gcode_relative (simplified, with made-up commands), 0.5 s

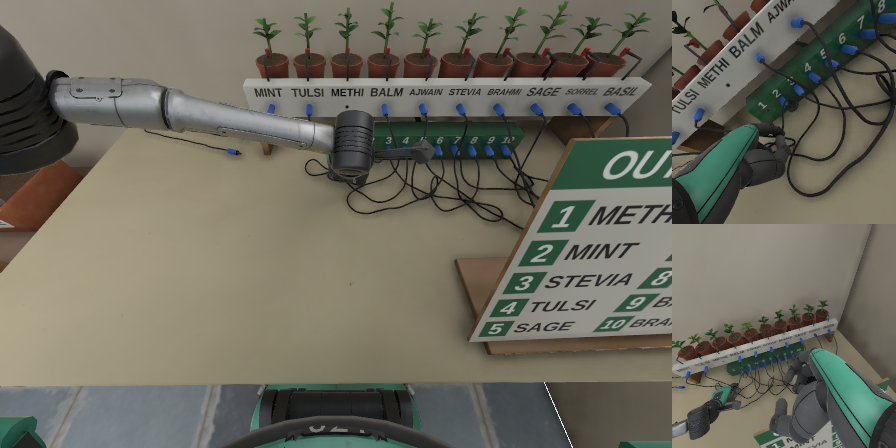R 365 -289 426, 20 61 -76, 83 -52 -20, 14, tips 17 26 106, 17 68 108, 6 43 74, -10 41 66, -22 39 60. L 527 -37 30, 0 0 -100, -100 0 0, 0, tips 33 -78 94, 29 -110 121, 5 -40 64, -10 -38 59, -22 -37 54. Base. Head 0 43. Camera 171 0 409, 57 0 -82, 0 -100 0

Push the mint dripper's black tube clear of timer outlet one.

T1 G91 G1 X0.0 Y0.0 Z0.0 A0.0 B0.0 C0.0 S14.4
T2 G91 G1 X-38.5 Y-9.3 Z-7.9 A0.4 B-0.2 C0.1 S0.0
